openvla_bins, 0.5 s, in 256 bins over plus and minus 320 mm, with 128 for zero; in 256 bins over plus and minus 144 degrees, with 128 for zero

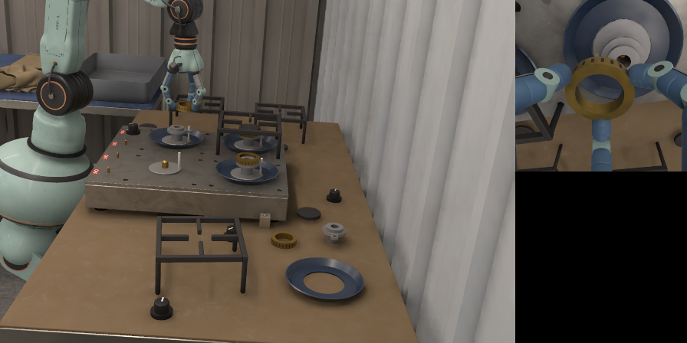R -193 -184 1671, -4 93 37, -73 -28 62, 51, tips 0 -35 146, 29 16 146, -28 17 146. Base. Camera 659, 7 -93 -37

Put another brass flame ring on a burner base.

118 142 136 128 133 130 65 128 128 128 128 128 128 128 128 128 128 128 128
